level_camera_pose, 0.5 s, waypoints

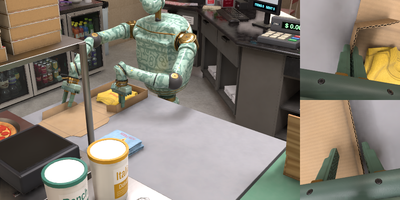R -485 919 1886, -28 89 -36, -76 2 65, 44. L -170 923 1869, -4 100 -5, -77 0 64, 3. Base. Camera 1810, -1 43 90, 100 1 0
R379730722472589464424502565044 L457731717496600495423500564003 B500500500

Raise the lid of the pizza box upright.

R377731724484589457425517564038 L457731717496600495424501565005
